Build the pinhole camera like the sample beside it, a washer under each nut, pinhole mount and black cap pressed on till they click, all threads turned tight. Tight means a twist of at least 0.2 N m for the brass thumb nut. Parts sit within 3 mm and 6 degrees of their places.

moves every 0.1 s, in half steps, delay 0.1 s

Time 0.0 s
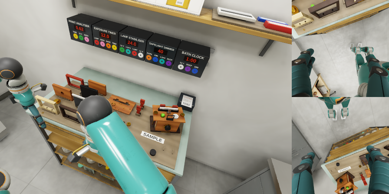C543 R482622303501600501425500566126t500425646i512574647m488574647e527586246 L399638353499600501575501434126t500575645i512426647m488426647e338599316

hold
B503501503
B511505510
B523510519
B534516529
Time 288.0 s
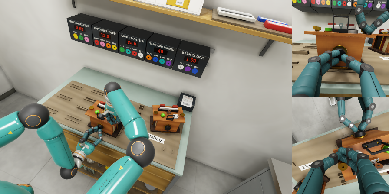C543 R480668375501600502418500557000t500497644i512503646m488505646e513615307 L458686371533500595595501467003t500510645i512490646m488490646e415619338

hold
Lt500502502i500500501
hold
hold
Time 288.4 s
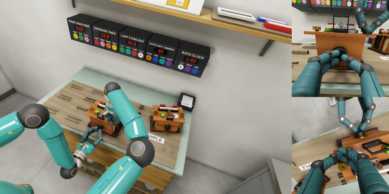C543 R480668375501600502418499557000t500497644i512503646m488505646e513615307 L458686371533500594594501467003t500510645i512490646m488490646e415619338

L509502528m500500501
L509502533
Lt500504502i500500501
hold
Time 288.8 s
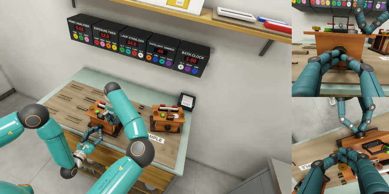C543 R480668375501600503418499557000t500497644i512503646m488505646e513615307 L458686371533500594594501467002t500509645i512490646m488490646e415619338

Lm500501501
Lt500505503i500500502
L507502530
L503502518
L500502503m500500501
L496502491t500505502
L493502480i500498500
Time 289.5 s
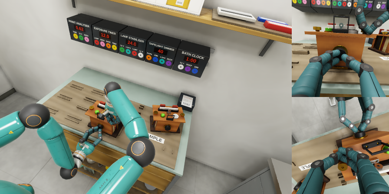C543 R480668375501600502418500557000t500497644i512503645m488505646e513615307 L457686371533500595595501468004t500512647i512491648m488490647e415619338

L494502485t500499499i500500499m500500499
Lt500497498
L501502502i500500499
R502502503500500500500
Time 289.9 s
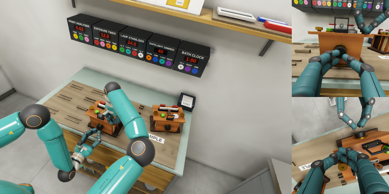C543 R480668375501600502418500557000t500497644i512503645m488505646e513614307 L456686368532500595595501468005t500512646i512490647m488491647e415619337

hold
L500500503
Rt500505497i500495498
hold
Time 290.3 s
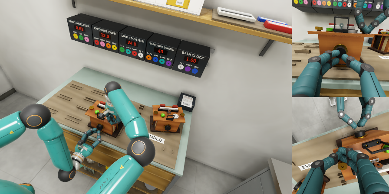C543 R480668375501600502418500557000t500497645i512503646m488505646e513614307 L456686368532500595595501468004t500512645i512490647m488490646e415619337

R500502500 L499500496t500504500i500495500m500495500
R499494498t500507497 L492498476t500513500i500487500m500487500e515492474
R499482498i500494498 L483494453t500520500i500480500m500479500e523486458
R500472500m500496498 L477490435i500483500e528482444
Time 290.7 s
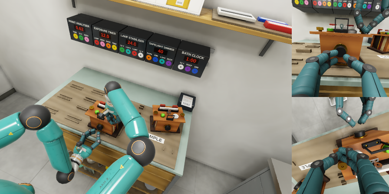C543 R480667375501600502418500557000t500497644i512503646m488505646e513614307 L455686365532500595595501468018t500519645i512483647m488484646e416618335

R500468500t500505498i500495498m500497499 L475490429e527484442
R500454500 L479492438e524488445
R500438500t500504498i500496498 L483492453e519490451
R499426498m500498499 L490496473
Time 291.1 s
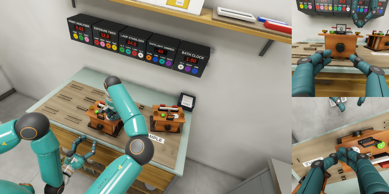C543 R480658375501600502418500557000t500497645i512503646m488505646e512611307 L450684351533500595595501467045t500532645i512470647m488469646e422615323

R499424498
R500434500t500501500i500499500m500501500
R500448500
R500472500t500500499
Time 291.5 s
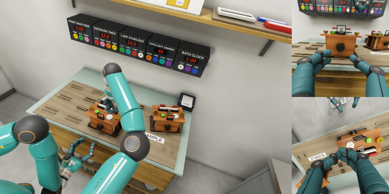C543 R480643375501600502418500557000t500496645i512504647m488506646e508605307 L449683349532500595595500468046t500532645i512469647m488469646e423614320

Rt500500499i500499499
Rm500499500
Rt500502499i500498498
Ri500498499
Rm500499499
R501502502 L499500498
L499498498
